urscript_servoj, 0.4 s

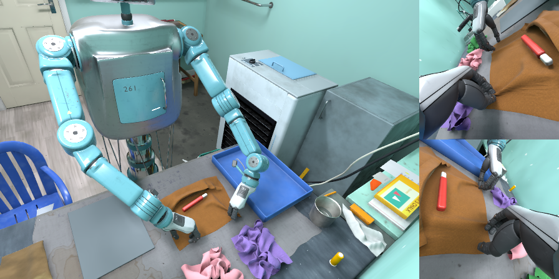R joints 64 9 -88 38 101 -32 -43, 581 -44 21, 2 3 -100, 55 83 3, 33, tips 15 23 124, 21 71 126, 4 71 125. L joints 54 14 -44 32 80 -53 -69, 585 170 14, 0 -2 -100, -50 87 -2, 0, tips 16 -44 122, 21 -57 125, 5 -55 124. Torso joints 387. Base. Camera 945 -253 814, -62 46 -64, 53 84 9
servoj([1.1180, 0.1512, -1.5390, 0.6684, 1.7635, -0.5580, -0.7570]) # right
rq_move(167) # right
set_thumb([0.015, 0.023, 0.124]) # right
set_index([0.021, 0.071, 0.126]) # right
set_middle([0.004, 0.071, 0.125]) # right
servoj([0.9410, 0.2455, -0.7721, 0.5529, 1.4001, -0.9231, -1.2048]) # left
rq_move(255) # left
set_thumb([0.016, -0.044, 0.122]) # left
set_index([0.021, -0.057, 0.125]) # left
set_middle([0.005, -0.055, 0.124]) # left
set_torso([0.387])
set_base([0.000, 0.000, 0.0000])

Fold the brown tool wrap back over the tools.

servoj([1.1221, 0.1691, -1.5584, 0.7017, 1.7414, -0.5388, -0.7032]) # right
rq_move(164) # right
set_thumb([0.016, 0.022, 0.124]) # right
set_middle([0.004, 0.072, 0.125]) # right
servoj([0.9427, 0.2420, -0.7716, 0.5449, 1.4007, -0.9213, -1.2093]) # left
set_thumb([0.018, -0.062, 0.114]) # left
set_index([0.020, -0.041, 0.118]) # left
set_middle([0.005, -0.050, 0.122]) # left
set_base([0.000, 0.000, -0.0001])
